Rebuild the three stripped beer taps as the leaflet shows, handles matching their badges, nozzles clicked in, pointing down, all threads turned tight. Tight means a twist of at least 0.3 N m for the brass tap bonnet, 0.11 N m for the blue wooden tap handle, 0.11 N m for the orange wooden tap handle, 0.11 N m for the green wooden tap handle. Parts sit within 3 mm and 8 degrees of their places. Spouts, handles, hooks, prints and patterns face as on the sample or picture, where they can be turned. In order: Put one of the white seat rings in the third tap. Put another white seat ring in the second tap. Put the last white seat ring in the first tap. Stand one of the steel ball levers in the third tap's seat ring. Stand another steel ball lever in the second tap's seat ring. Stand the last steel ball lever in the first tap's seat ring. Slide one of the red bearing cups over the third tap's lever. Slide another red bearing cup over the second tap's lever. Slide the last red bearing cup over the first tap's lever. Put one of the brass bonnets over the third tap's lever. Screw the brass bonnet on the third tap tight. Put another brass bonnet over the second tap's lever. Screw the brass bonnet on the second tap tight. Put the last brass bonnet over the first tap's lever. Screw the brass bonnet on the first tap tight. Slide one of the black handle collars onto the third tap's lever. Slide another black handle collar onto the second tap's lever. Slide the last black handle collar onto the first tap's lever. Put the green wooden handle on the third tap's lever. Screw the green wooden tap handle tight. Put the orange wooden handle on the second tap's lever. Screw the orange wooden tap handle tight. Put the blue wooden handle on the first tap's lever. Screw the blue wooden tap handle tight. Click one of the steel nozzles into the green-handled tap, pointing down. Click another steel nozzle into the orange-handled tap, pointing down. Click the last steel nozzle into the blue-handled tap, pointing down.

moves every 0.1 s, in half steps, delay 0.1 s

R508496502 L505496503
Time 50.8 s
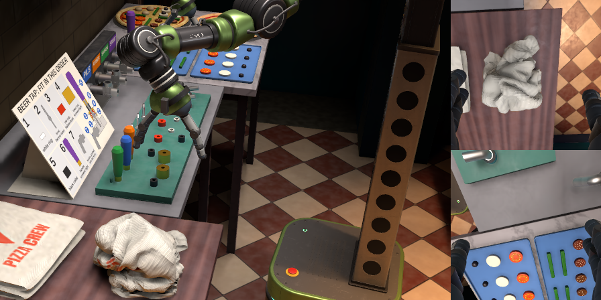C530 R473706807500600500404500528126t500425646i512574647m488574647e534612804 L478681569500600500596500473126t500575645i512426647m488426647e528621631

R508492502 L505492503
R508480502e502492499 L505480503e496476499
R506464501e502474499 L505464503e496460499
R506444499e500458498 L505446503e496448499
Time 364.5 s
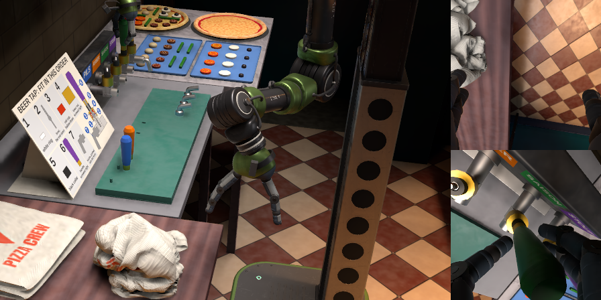C530 R425697780483597515429477566029t500476645i512522646m488523647e500617752 L521705545488598485599510487126t500575645i512426647m488426647e564658623

R505496503500366500500
R505498503500366500500
R505498503500368500500
R503498503500368500500
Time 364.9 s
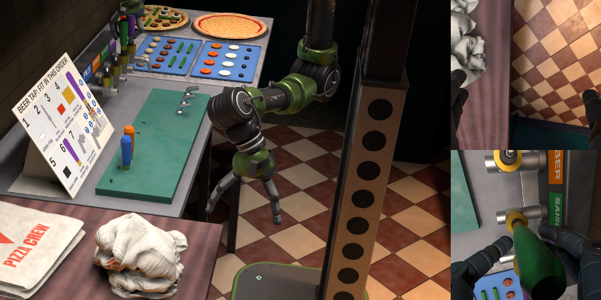C530 R425697781477597498403477496029t500476645i512522646m488523647e499617751 L521705545488598485599510487126t500575645i512426647m488426647e564658623

R503498501502368499500
R501498502502368499500
R501496502502368499500
R501498502500368500500
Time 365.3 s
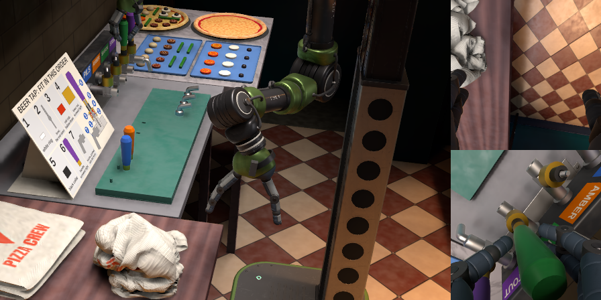C530 R425697781485597483435477428029t500476645i512522646m488523647e502621749 L521705545488598485599510487126t500575645i512426647m488426647e564658623

R501498502500366500500
R500500500500368500500
R498498501502368499500
R497498499503368501500
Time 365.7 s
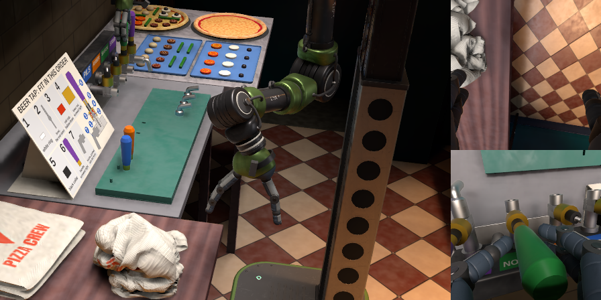C530 R425697781502597477505477403029t500476645i512522646m488523647e505625748 L521705545488598485599510487126t500575645i512426647m488426647e564658623

R497496499501368502500
R499498496501368502500
R499498498501376502500
R500500500501412502500
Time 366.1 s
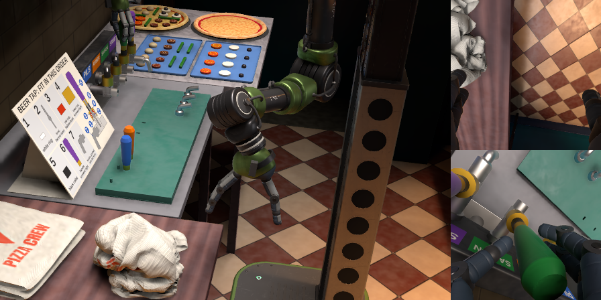C530 R424697781517597485572477435029t500476645i512522646m488523647e508629747 L521705545488598485599510487126t500575645i512426647m488426647e564658623

R503498501501454502500
R502498499
hold
hold
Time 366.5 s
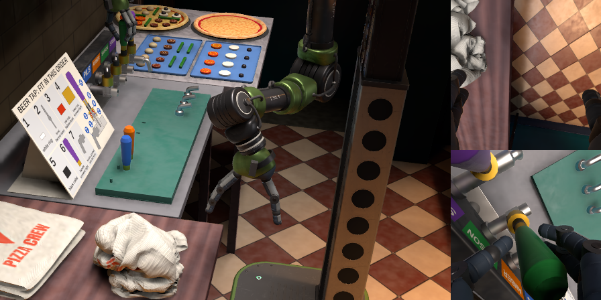C530 R424697781519598489584478451029t500476645i512522646m488523647e509629747 L521705545488598485599510487126t500575645i512426647m488426647e564658623

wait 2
Rt500504500i500495500m500495500
R504498501500502500500
Rm500495500
Rt500504500i500495500m500494500
R502498499500502500500t500504500i500495500m500494500
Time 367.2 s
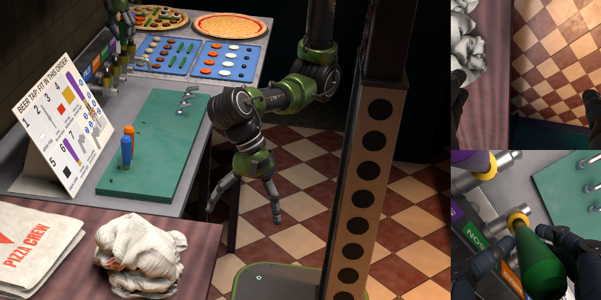C530 R424697781519598489584478450021t500480645i512518646m488518647e509629747 L521705545488598485599510487126t500575645i512426647m488426647e564658623

R502498499500510500500t500499500i500495500m500497500
R504498501499546498500t500505498i500496498m500495498
R504498501499584498500t500518493i500488495m500486494
R507498502500614500500t500529486i500481491m500479490
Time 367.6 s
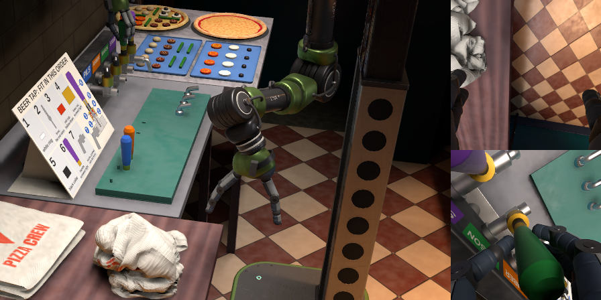C530 R424697781518597486576477439018t500480645i512515647m488516647e508629747 L521705545488598485599510487126t500575645i512426647m488426647e564658623

R505498503501624502500t500530484i500479490m500477489
R507498502500628500500i500477489m500476488
R506498500502628499500
R506496500502628499500t500527486
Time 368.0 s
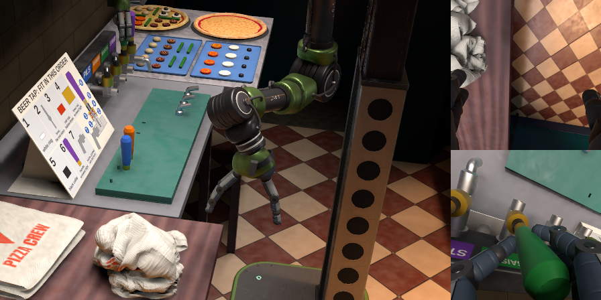C530 R425697781504597477515477404014t500484644i512515646m488515647e506626747 L521705545488598485599510487126t500575645i512426647m488426647e564658623

R506496498502628499500
R506496498500628500500
R507496496500628500500
R508498498500628500500
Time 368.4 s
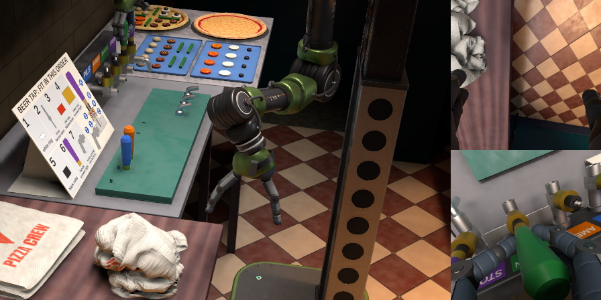C530 R425697781487597481444477420014t500484644i512515646m488515646e502622749 L521705545488598485599510487126t500575645i512426647m488426647e564658623

R507498496500628500500
R505496496500628500500
R504496494499628498500
R503496495499628498500
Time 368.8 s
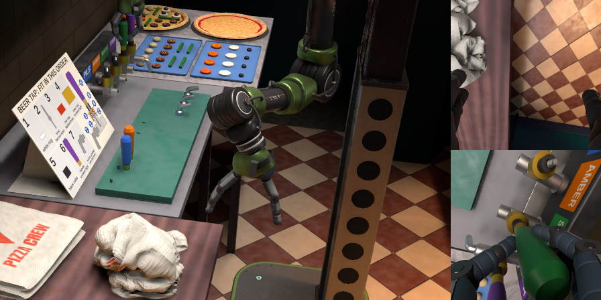C530 R425697780478597496405477481014t500484644i512515646m488515646e499617751 L521705545488598485599510487126t500575645i512426647m488426647e564658623

R503496495500628500500
R503496495500628500500
R503496495500628500500
R501496496498628501500
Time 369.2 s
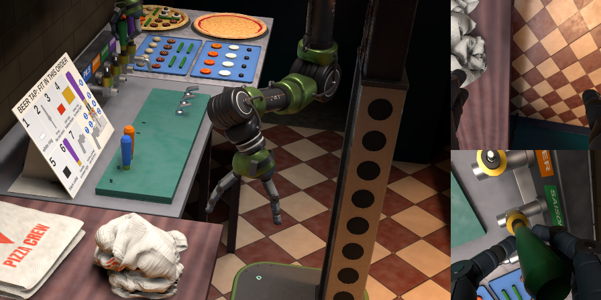C530 R425697780481597512418477552014t500484644i512515646m488515646e499616752 L521705545488598485599510487126t500575645i512426647m488426647e564658623

R501498497500628500500
R501498497500628500500
R499498498500628500500
R499498498501628502500
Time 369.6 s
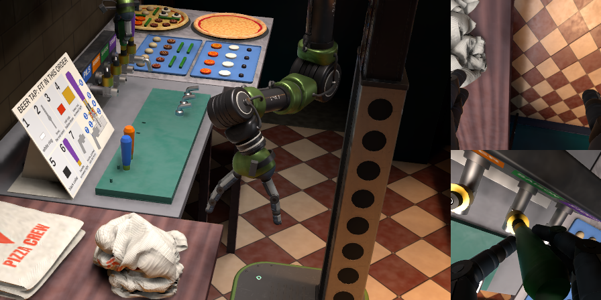C530 R425697780495597522477477595014t500484644i512515646m488515646e502620752 L521705545488598485599510487126t500575645i512426647m488426647e564658623

R500498500501628502500
R500498500501628502500
R501496502501626502500
R500496500499614503500
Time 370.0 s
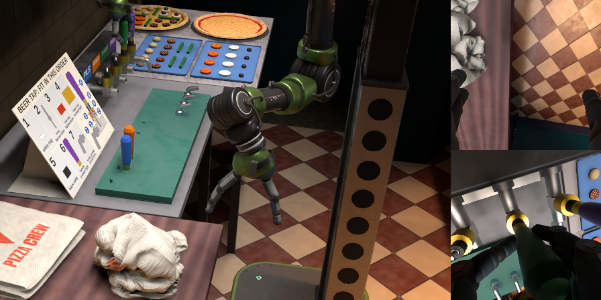C530 R424697780511597520549477584014t500484644i512515646m488515646e506625751 L521705545488598485599510487126t500575645i512426647m488426647e564658623

R500496500501600502500
R501498502500592500500
R501498502500584500500
R501496502500558500500
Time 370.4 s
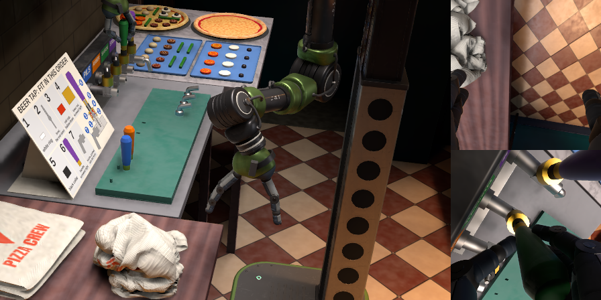C530 R424697780521597510588477541014t500484644i512515646m488515646e508628749 L521705545488598485599510487126t500575645i512426647m488426647e564658623

R502496499501530502500
Rm500475488
hold
hold
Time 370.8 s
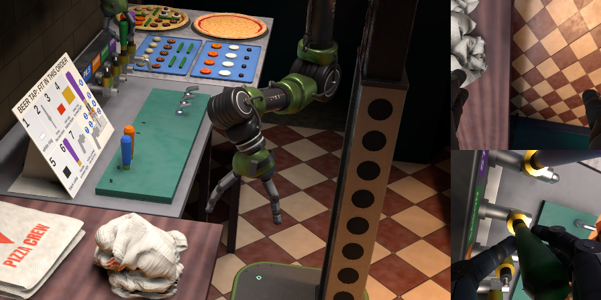C530 R424697780521598506595478524014t500484644i512514646m488516647e509629749 L521705545488598485599510487126t500575645i512426647m488426647e564658623

R502498499500524500500
R502498499500544500500
R502498499500544500500
Rt500526487i500479490m500473487
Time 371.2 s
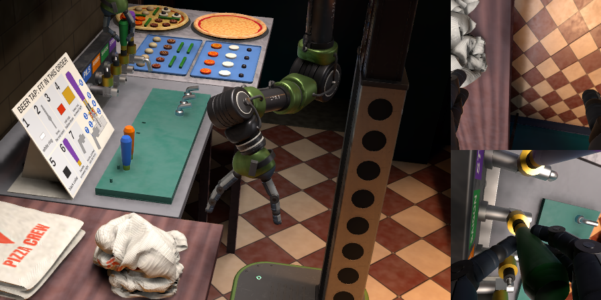C530 R424697781522598502597478510014t500484644i512513645m488517647e509629749 L521705545488598485599510487126t500575645i512426647m488426647e564658623

hold
hold
hold
R504498499500484500500t500514494i500490496m500485494
